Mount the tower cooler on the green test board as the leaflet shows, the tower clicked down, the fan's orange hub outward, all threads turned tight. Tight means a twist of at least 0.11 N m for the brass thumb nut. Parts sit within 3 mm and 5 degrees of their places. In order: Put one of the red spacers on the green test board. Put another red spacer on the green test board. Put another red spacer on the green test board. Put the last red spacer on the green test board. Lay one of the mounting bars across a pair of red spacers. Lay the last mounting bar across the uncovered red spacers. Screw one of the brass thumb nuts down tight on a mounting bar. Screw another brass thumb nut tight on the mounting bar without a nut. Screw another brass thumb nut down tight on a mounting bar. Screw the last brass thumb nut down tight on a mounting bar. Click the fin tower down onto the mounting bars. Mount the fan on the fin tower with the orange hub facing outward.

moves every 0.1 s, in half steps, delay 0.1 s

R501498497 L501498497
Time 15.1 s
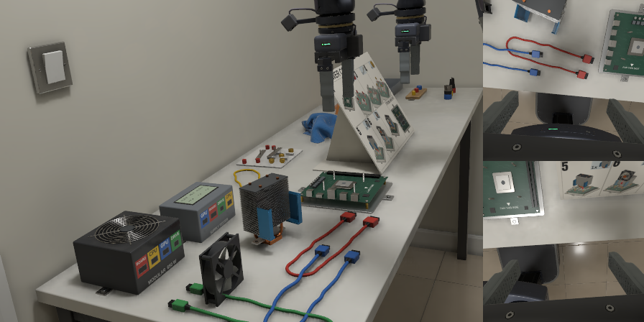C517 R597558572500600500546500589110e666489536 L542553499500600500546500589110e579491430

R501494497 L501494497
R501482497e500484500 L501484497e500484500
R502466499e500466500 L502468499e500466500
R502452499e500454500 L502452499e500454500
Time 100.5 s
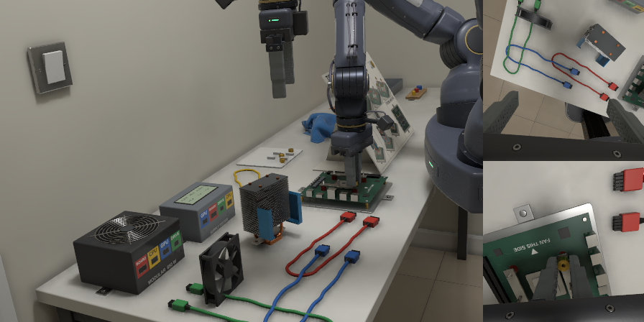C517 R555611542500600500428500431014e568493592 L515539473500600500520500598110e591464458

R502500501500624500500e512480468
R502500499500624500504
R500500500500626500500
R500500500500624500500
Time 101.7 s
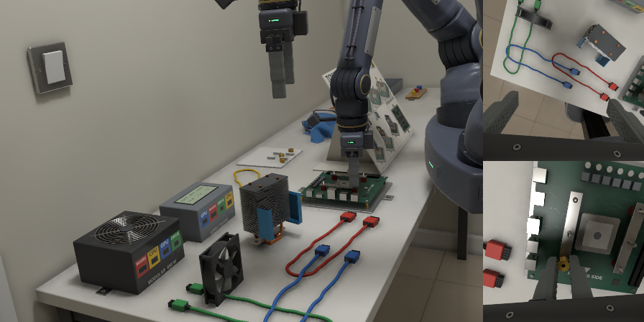C517 R556611541500600500534500594014e579481565 L515539473500600500520500598110e591465458

R501498502502624499500
R501498502502624499500
R501498502500626500500
R501498502501624502500e518500460
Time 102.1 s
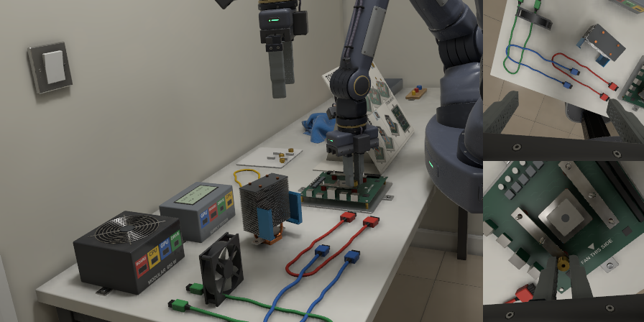C517 R556611541500600500595500531014e582480555 L515539473500600500520500598110e591464458

R501498504502624501500
R501498504500616500500
R501498502500576500500
hold
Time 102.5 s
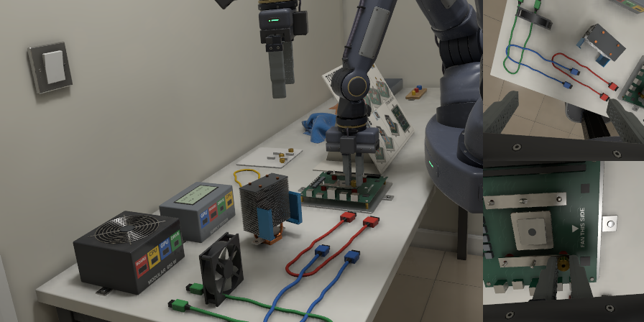C517 R555611541500600500585500447014e586480547 L515539473500600500520500598110e591464458

hold
hold
R501498502501500502510
R501498502501500502509
hold
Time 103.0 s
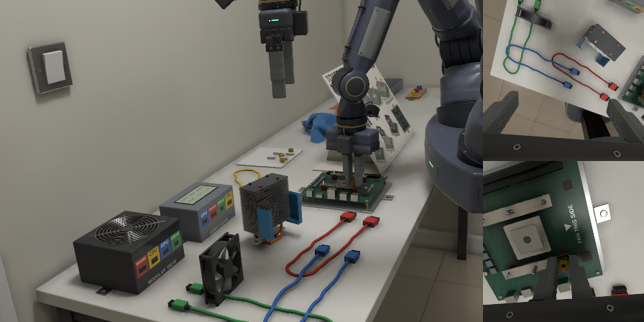C517 R555611541500600500577500436014e587480546 L515539473500600500520500598110e591464458

hold
hold
hold
hold
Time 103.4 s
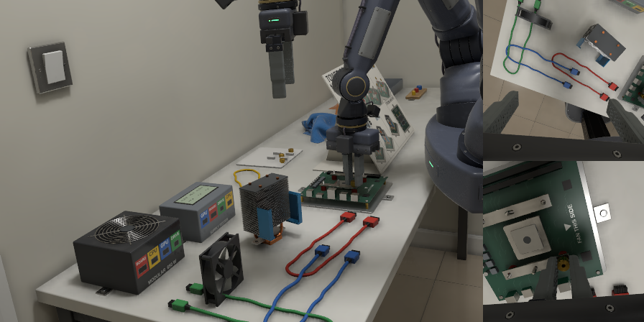C517 R555611541499600500576500435021e587480546 L515539473500600500520500598110e591464458

hold
R504500501500472500500
R504500501500424500500
R503500503500388500500
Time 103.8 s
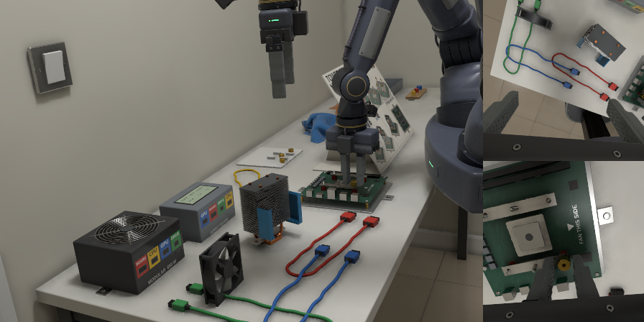C517 R555611541499600500584500446023e587480546 L515539473500600500520500598110e591464458

R502498501500374500500
R502498501500374500500
R502498501500378500500
R502500501500374500500
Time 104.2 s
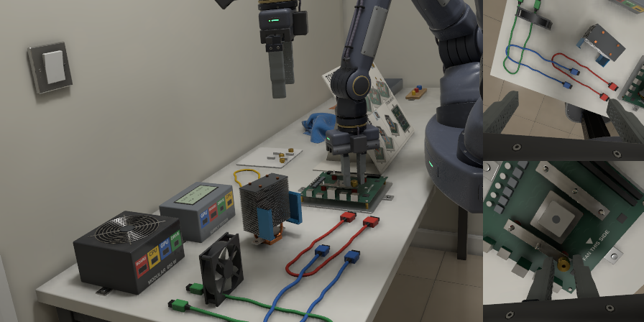C517 R555611542500600500595500532023e583480554 L515539473500600500520500598110e591464458

R502500501500378500500e478506547
R501498502500376500500
R501498502500376500500
R502498499500376500500
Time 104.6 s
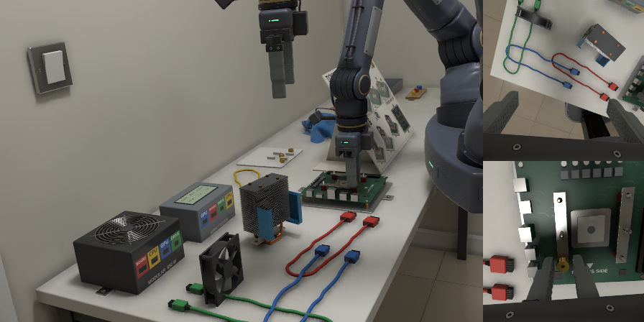C517 R555611542500600500535500594023e579481564 L515539473500600500520500598110e591464458

R502500501500376500500
R502500501500376500500
R502500501500378500500e479520551
R502498501500374500500
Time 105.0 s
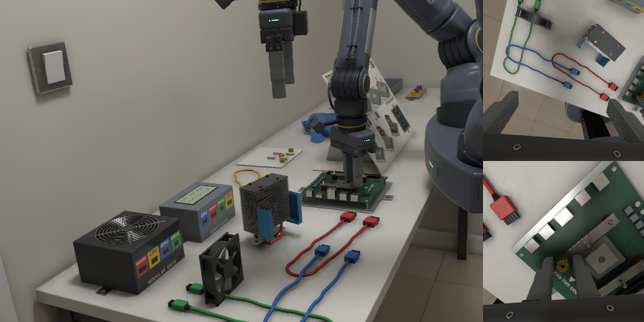C517 R555611542500600500449500586023e575483573 L515539473500600500520500598110e591464458

R502498501500374500500
R502500501500374500500
R502500499500376500500
R502500499498374501500
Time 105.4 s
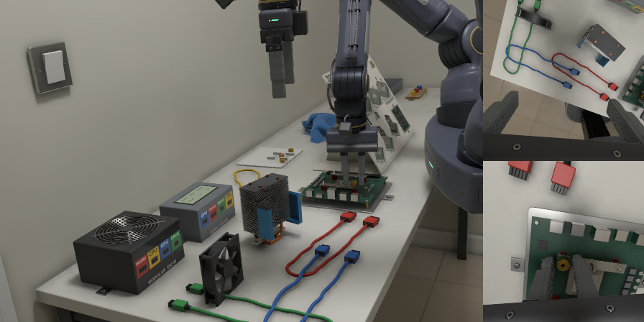C517 R555611542500600500401500513023e571487583 L515539473500600500520500598110e591465458

R502498501498378501500
R502500501500376500500
R502500501501376502500
R502500499501376502500
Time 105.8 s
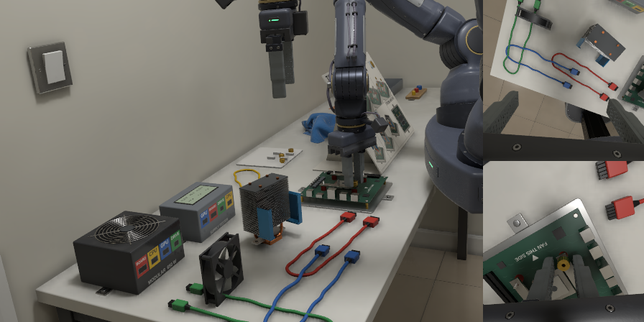C517 R555611542500600500428500431023e568493591 L515539473500600500520500598110e591465458

R502498501500378500500
R501498502500402500487
R501498502500450500500
hold
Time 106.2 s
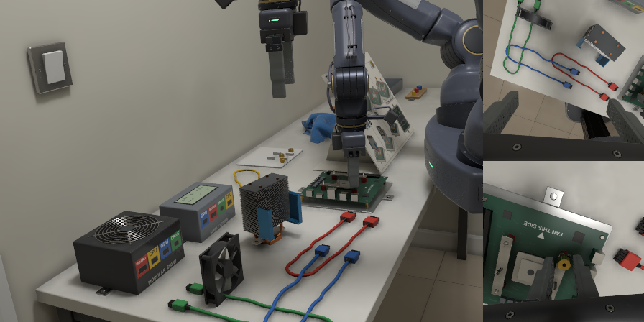C517 R555611542500600500495500400023e566497597 L515539473500600500520500598110e591465458

hold
R502500501
hold
R502500501500528500495e500500500
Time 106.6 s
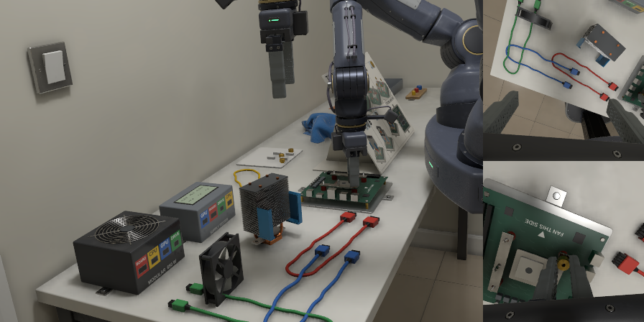C517 R555611541500600500497500400014e566498597 L515539473500600500520500598110e591465458

R502500501500574500500
R502500501500610500500
R502500501500624500500
R502500501500626500500
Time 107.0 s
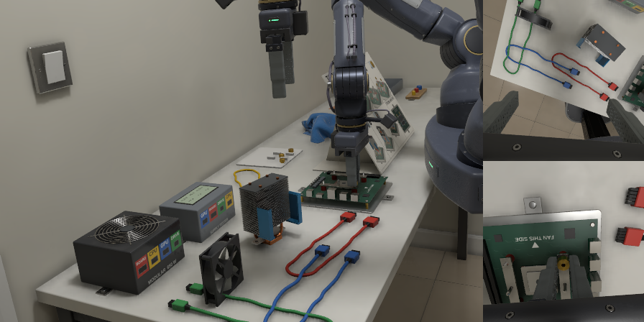C517 R555611542500600500444500417014e567495595 L515539473500600500520500598110e591465458

R502500501500624500500
R502500499500624500500
R502500499500624500500e511478464
R502500499500626500500
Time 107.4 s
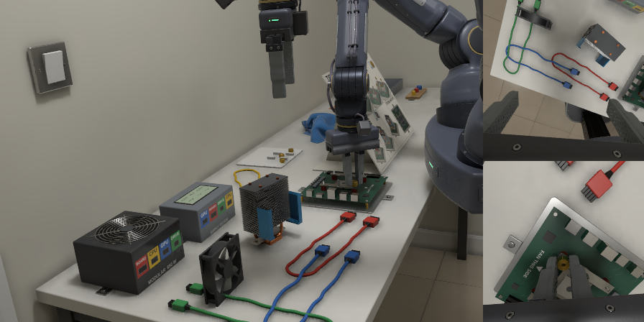C517 R556611542500600500400500491014e569490587 L515539473500600500520500598110e591465458

R500500500500624500500
R500500500500624500500
R500500500500628500500
R500500500501626502500
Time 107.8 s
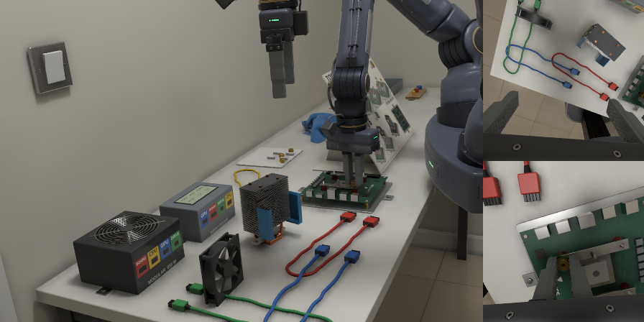C517 R556611542500600500431501572014e573485579 L515539473500600500520500598110e591464458

R500500500501626502500
R500500500500624500500
R499500502500626500500
R499500502500624500500e516492458
